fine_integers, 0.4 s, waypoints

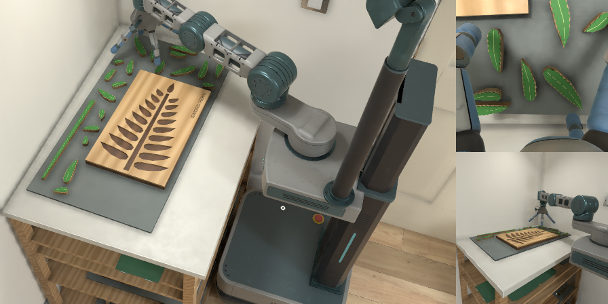R 684 -249 71, -6 7 -100, 65 -75 -10, 159, tips 0 -89 158, 124 0 138, 0 89 158, -124 0 138. Base. Camera 91 1109 1491, 11 -58 -81, -95 -29 8
68384,-24865,7051,-28560,-10695,496,15880,0,-8867,15777,12439,0,13779,0,8913,15766,-12437,0,13781,0,0,0

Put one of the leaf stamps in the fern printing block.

69429,-23499,7251,-24871,-18252,130,12178,0,-6900,15773,12456,0,13792,0,6978,15771,-12453,0,13809,3,0,1
